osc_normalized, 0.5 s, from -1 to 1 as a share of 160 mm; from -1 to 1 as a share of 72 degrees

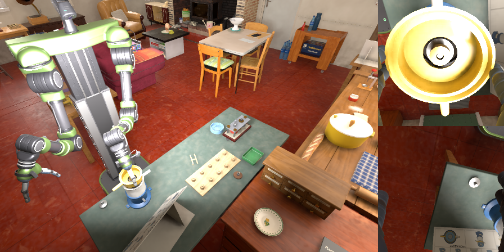R 385 -479 1066, 0 0 -100, -34 94 0, 126, tips 0 -75 145, 12 74 147, -12 74 146. L 577 -135 1001, 0 0 -100, 99 -15 0, 117, tips 0 67 146, 12 -67 147, -12 -67 147. Base. Camera 1253 -320 1875, -55 51 -66, 70 72 -3

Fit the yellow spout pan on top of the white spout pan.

[0.000, 0.000, 0.000, 0.000, 0.000, 0.000, -0.99, 0.000, 0.000, 0.000, 0.000, 0.000, 0.000, 0.000, 0.000, 0.000, -0.006, -0.001, -0.066, -0.006, 0.003, 0.000, -0.62, 0.000, 0.000, 0.000, 0.000, 0.000, 0.000, 0.000, 0.000, 0.000, 0.000, 0.000, 0.000]
